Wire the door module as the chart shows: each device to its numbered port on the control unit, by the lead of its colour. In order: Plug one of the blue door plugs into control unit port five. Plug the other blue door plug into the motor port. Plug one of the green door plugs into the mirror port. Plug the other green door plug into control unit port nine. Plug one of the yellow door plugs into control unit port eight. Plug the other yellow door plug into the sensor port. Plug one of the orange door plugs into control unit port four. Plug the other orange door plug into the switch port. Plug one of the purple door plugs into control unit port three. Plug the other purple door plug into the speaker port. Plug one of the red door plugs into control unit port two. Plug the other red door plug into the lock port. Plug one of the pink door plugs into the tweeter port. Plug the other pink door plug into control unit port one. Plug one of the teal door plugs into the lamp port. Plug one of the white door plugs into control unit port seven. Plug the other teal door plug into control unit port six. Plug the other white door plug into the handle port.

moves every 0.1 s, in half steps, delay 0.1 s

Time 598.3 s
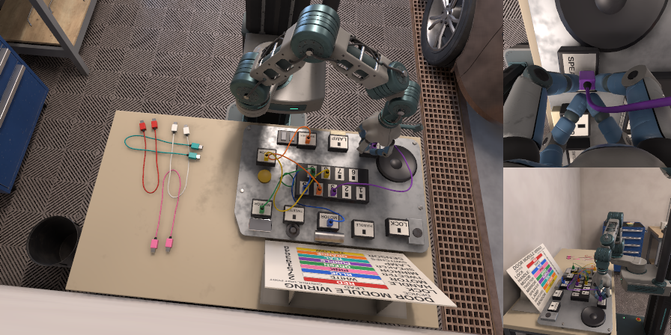C568 R596751370498600498422497438011t500479655i522500656m500509650r491500651e537652392

R498520499
R500516500
hold
hold
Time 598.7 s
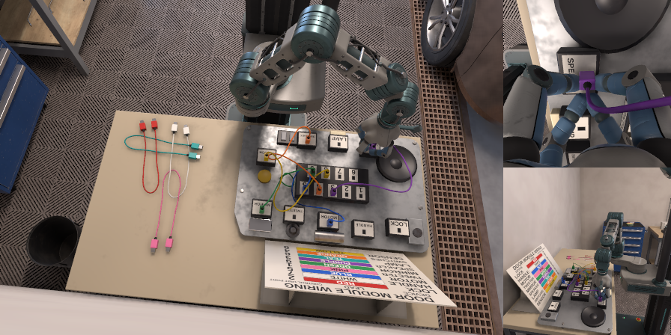C568 R596752370498600498422497438011t500479655i522500656m500509650r491500651e538652392

R500508500
R500502500
R500500500
R500498500
hold
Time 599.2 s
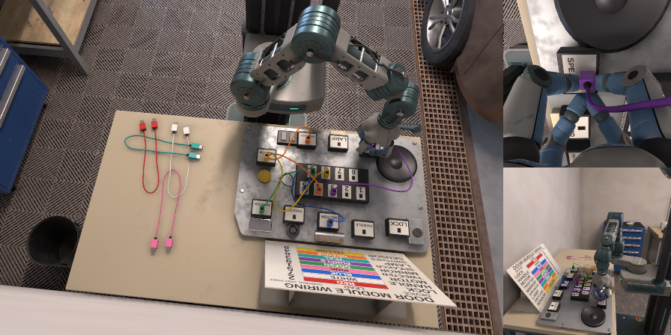C568 R596752370497600498422497438011t500478655i522500656m500509650r491500651e537652392

R500498500t500517492i474500485m500489493r512500492
Rt500511495i482500491m500496498r504500497
Rt500509497i485500494m500499500r501500500
Ri485500493
Rt500508497i486500494m500500499r501500500
Rt500502498i494500497m500507502r494500502
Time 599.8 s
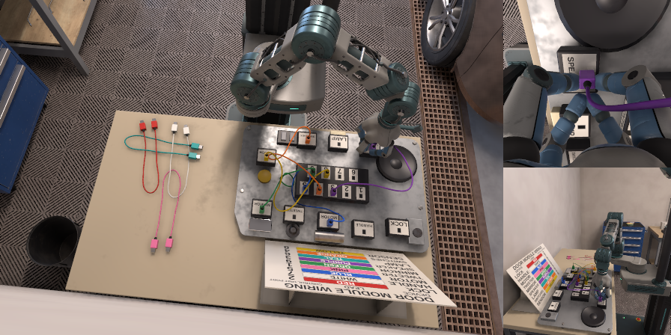C568 R596751370497600498422496438014t500478656i523500657m500510652r489500652e538652392

Rt500496500i503500500m500515505r485500504
Rt500494501i506500501m500517506r483500505
Rt500494502i506500501
Rt500495501i505500501r494500502
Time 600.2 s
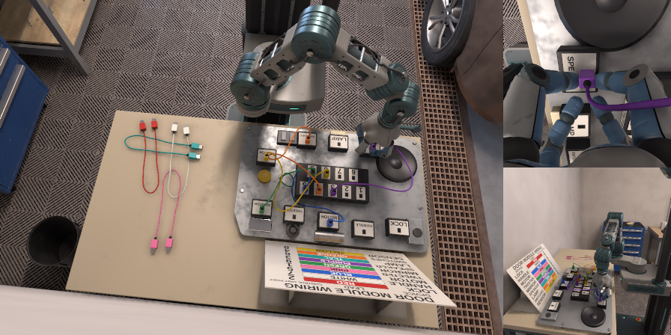C568 R596751370497600498422496438033t500473657i527500657m500525657r474500656e538652392

Rt500499500i502500500
Rm500501500
hold
hold
R500476500499500494500t500499500i501500500m500502500r498500500
